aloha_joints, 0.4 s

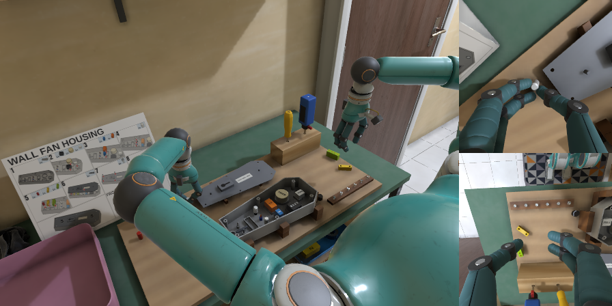R joints 122 96 -78 122 111 -93 -37, 415 -292 173, 0 1 -100, 0 100 1, 39, tips 0 -29 145, 12 28 147, -12 28 147. L joints 123 55 -103 74 -72 74 -89, 623 197 44, 2 3 -100, -64 -76 -4, 2, tips 0 9 144, 12 -14 146, -12 -6 144. Torso joints 381. Base. Camera -51 397 736, 70 -38 -60, -53 -85 -7
[2.150, 0.956, -1.791, 1.288, -1.265, 1.288, -1.554, 0.02, 0.000, 0.009, 0.144, 0.012, -0.014, 0.146, -0.012, -0.006, 0.144, 2.138, 1.681, -1.360, 2.122, 1.937, -1.618, -0.644, 0.31, 0.000, -0.029, 0.145, 0.012, 0.028, 0.147, -0.012, 0.028, 0.147, 0.381, 0.000, 0.000, 0.000]

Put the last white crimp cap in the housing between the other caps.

[2.263, 1.007, -1.816, 1.492, -1.242, 1.305, -1.304, 0.00, 0.000, 0.007, 0.144, 0.012, -0.008, 0.145, -0.012, -0.007, 0.144, 2.138, 1.681, -1.360, 2.122, 1.938, -1.618, -0.644, 0.31, 0.000, -0.028, 0.145, 0.012, 0.027, 0.147, -0.012, 0.028, 0.147, 0.381, 0.000, 0.000, 0.000]
